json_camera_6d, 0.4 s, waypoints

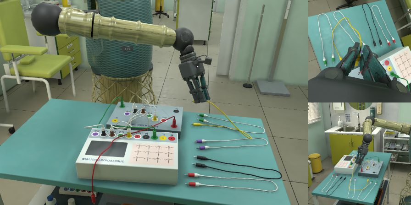R 181 -20 1038, 33 94 12, -70 33 -63, 12. Camera 664, 2 -88 -48
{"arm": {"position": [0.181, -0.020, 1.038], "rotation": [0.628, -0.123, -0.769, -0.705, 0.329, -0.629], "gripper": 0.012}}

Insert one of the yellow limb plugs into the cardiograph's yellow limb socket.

{"arm": {"position": [0.122, -0.009, 0.980], "rotation": [0.284, -0.291, -0.914, -0.926, 0.162, -0.340], "gripper": 0.000}}
